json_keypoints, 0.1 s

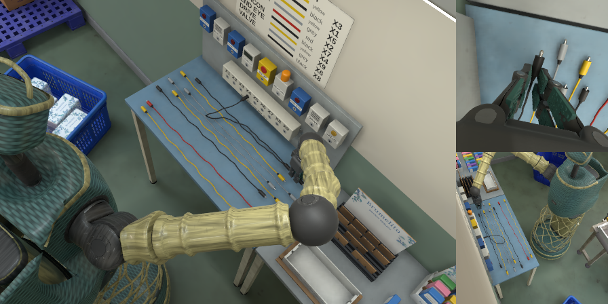R 710 -490 916, 0 -1 -100, -93 36 -1, 13. Base. Camera -39 -597 2272, 43 24 -87, 58 -81 6
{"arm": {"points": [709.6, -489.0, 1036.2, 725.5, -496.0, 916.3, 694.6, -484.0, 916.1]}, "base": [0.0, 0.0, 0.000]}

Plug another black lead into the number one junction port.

{"arm": {"points": [689.5, -466.9, 1090.5, 699.7, -470.4, 970.6, 680.0, -467.1, 970.5]}}
